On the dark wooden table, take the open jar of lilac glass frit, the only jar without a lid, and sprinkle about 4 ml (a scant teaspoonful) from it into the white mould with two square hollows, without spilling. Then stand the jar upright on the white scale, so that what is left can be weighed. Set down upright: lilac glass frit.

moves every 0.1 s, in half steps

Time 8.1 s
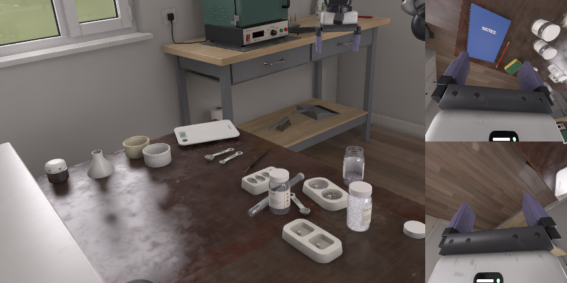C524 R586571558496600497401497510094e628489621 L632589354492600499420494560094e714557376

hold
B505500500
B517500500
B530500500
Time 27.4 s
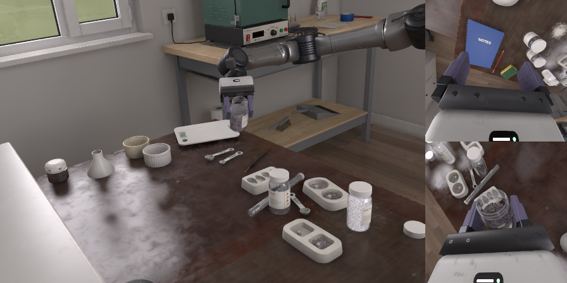C524 R509601524501560420400497496052e574577610 L623589347492600499420494560094e704557369

R465498597476528499500
R465496597477530502500
R465496599477530502500
R465496599477530502500
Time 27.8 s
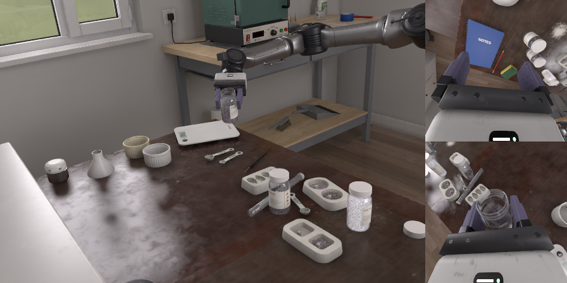C524 R503600542485546413401497515052e583572622 L623589347492600499420494560094e704557369

R466496595477528504500
R474496570483520503500
R484498542491512502500
R488498528493510503500
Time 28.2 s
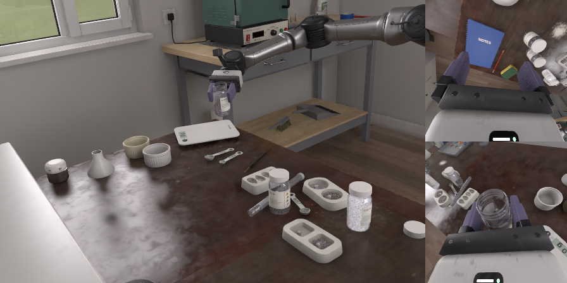C524 R496599560469533411406499533052e587567627 L623589347492600499420494560094e704557369

R490500529494510501500
R490500533494510501500
R490498533494510501500
R485498546493512503500
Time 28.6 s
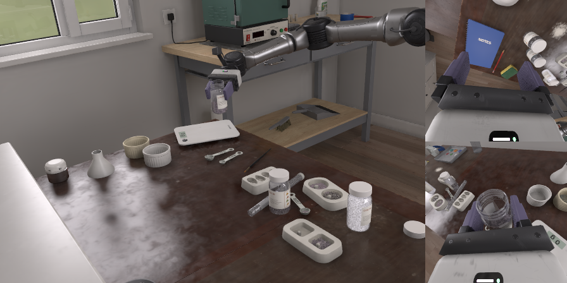C524 R494599567461528412409499541052e589569629 L623589347492600499420494560094e704557369

R474498574491520504500e521544508
R467506600489526504500e524564504
R466520605491526504500e515568495
R471540590495522503500e508574481
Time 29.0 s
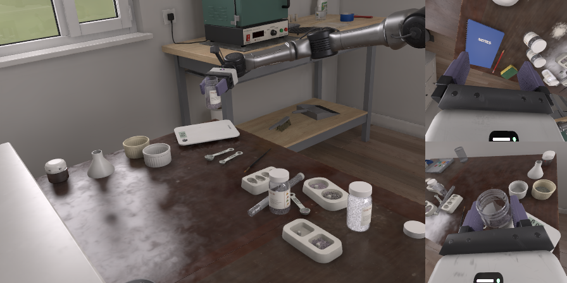C524 R488601587446522418416500555052e593581629 L623589347492600499420494560094e704557369

R475564568498518502500e500582467
R484582544500512500500e494582456
R490584520500508500500e491572453
R495572507
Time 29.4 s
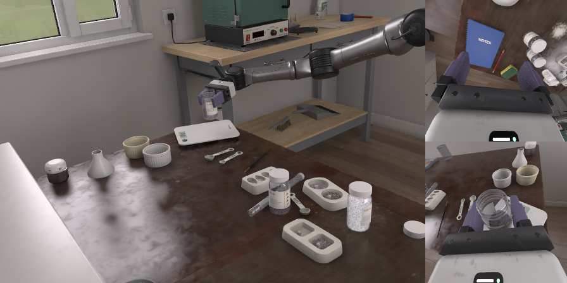C524 R484617598438521424422500563052e593597621 L623589347492600499420494560094e704557369

R496558501500502500500
R496538501
R498518500
hold
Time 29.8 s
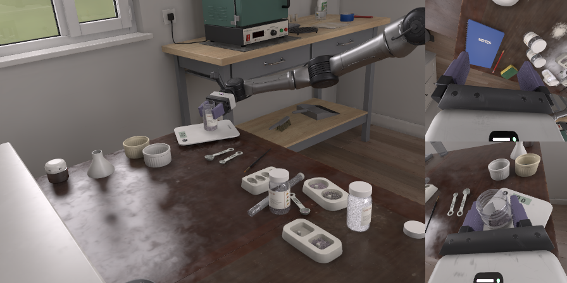C524 R483626598438521425423500564052e591601616 L623589347492600499420494560094e704557369

hold
hold
hold
hold
R497498504
